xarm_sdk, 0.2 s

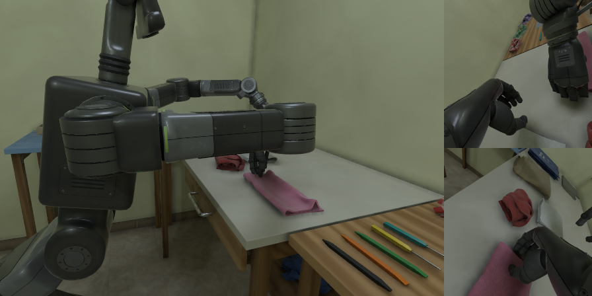R 498 139 826, 0 -14 -99, -1 99 -14, 31, tips 15 24 124, 21 70 125, 4 70 125, -12 70 122, -27 72 109. L 602 257 927, 6 -7 -100, -64 77 -9, 28, tips 15 -25 124, 21 -68 125, 4 -69 125, -12 -69 122, -28 -71 109. Base. Camera 136 -632 1139, 27 93 -26, 96 -27 4
right.set_servo_cartesian([498.4, 138.8, 825.8, -172.2, -0.2, -179.2])
right.set_gripper_position(275)
right.move_thumb(15.3, 24.0, 124.0)
right.move_index(21.0, 70.0, 125.2)
right.move_middle(4.2, 70.0, 125.4)
right.move_ring(-12.2, 70.0, 121.8)
right.move_little(-27.4, 72.4, 108.9)
left.set_servo_cartesian([602.0, 257.5, 926.7, -174.7, -0.3, -140.3])
left.set_gripper_position(250)
left.move_thumb(15.3, -25.4, 124.1)
left.move_index(21.2, -68.4, 124.9)
left.move_middle(3.8, -68.9, 125.0)
left.move_ring(-12.2, -68.9, 121.8)
left.move_little(-27.9, -71.1, 109.0)
base.move(0.0, 0.0, 0.0)

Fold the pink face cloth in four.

right.set_servo_cartesian([498.4, 138.6, 824.7, -172.2, -0.2, -179.2])
right.set_gripper_position(276)
right.move_thumb(15.4, 23.7, 124.0)
right.move_index(21.0, 70.1, 125.2)
right.move_middle(4.2, 70.5, 125.3)
right.move_ring(-12.1, 70.1, 121.8)
right.move_little(-27.3, 72.6, 108.9)
left.set_servo_cartesian([601.9, 257.7, 926.8, -174.7, -0.3, -140.2])
left.set_gripper_position(251)
left.move_thumb(15.1, -24.7, 124.0)
left.move_index(21.3, -68.3, 125.0)
left.move_little(-27.9, -71.3, 109.0)
